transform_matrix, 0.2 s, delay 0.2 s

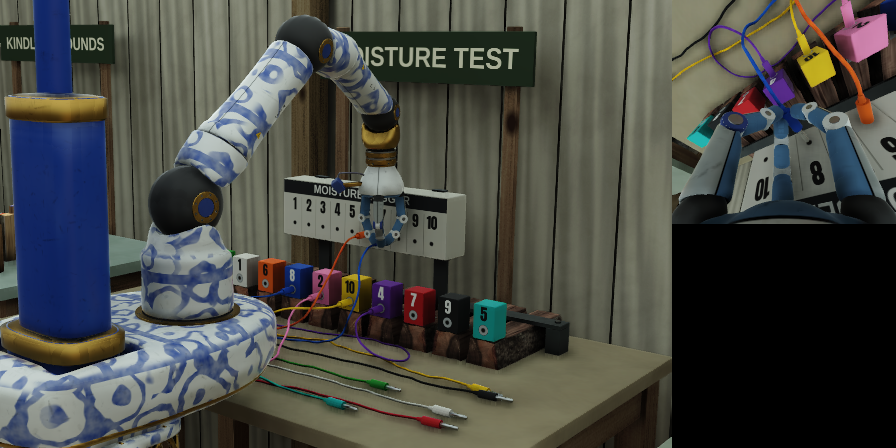R 604 44 983, 4 -1 -100, 88 48 3, 7, tips 0 -10 146, 13 9 147, -8 1 144. Base. Camera -926 -1126 1364, 75 63 -18, 65 -76 1
matrix: -0.482 0.875 0.038 0.604 0.876 0.483 -0.006 0.044 -0.024 0.030 -0.999 0.983; gripper: 0.007; thumb: 0.000 -0.010 0.146; index: 0.013 0.009 0.147; middle: -0.008 0.001 0.144
base: 0.000 0.000 0.000

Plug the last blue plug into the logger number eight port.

matrix: -0.477 0.868 0.136 0.617 0.876 0.483 -0.009 0.044 -0.073 0.115 -0.991 0.983; gripper: 0.000; thumb: 0.000 -0.002 0.141; index: -0.003 -0.002 0.138; middle: 0.002 -0.001 0.138
